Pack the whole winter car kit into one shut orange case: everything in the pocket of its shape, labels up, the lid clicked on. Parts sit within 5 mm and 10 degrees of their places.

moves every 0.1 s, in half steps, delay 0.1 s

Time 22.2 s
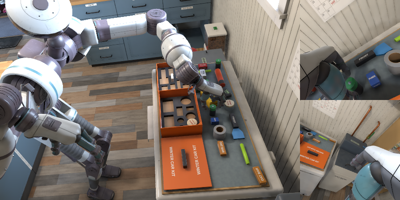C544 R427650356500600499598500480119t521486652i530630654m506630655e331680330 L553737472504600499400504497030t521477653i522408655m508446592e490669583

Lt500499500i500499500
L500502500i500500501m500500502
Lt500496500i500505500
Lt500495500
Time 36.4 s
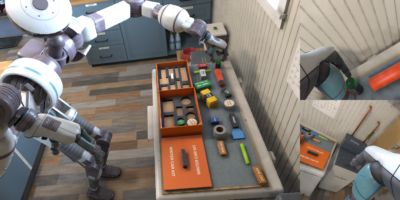C544 R427650356500600499598500480119t521486652i530630654m506630655e331680330 L579736569504600500400504497019t521470653i522414655m509446593e458664636

Lt500497500i500505500
Lt500496500i500505500
Lt500496500i500499500
Lt500498499i500503499
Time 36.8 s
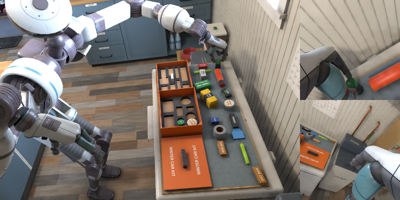C544 R427650356500600499598500480119t521486652i530630654m506630655e331680330 L579736569504600500400504497016t521468653i523417655m509446593e458664636

Lt501494498i501507498m500500497
Lt501491498i502513497m500501496
L500492500t501490498
L500476500t501489498m500500496
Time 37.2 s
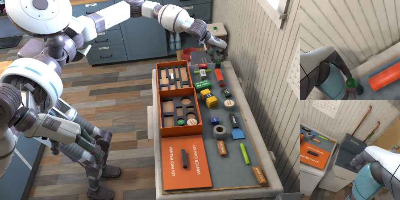C544 R427650356500600499598500480119t521486652i530630654m506630655e331680330 L579736569504600500400504497014t521467653i523419654m509446590e458664636

L497458492m500500496
L488442482m500500496
L476436464497500501500m500500496e499474502
L463438445
